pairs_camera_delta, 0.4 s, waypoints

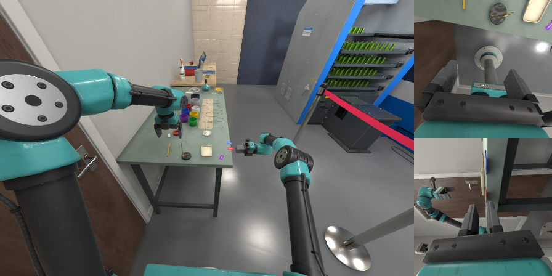R 212 77 951, -100 1 0, 1 68 74, 20. L -181 -20 676, 0 78 63, 100 4 -5, 94. Camera 663, 0 -78 -63

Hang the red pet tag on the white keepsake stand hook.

R: position x=-27 y=+4 z=+5 rotation rx=-8.5 ry=-0.4 rz=-0.1 grip=-4 | L: position x=+0 y=+0 z=+0
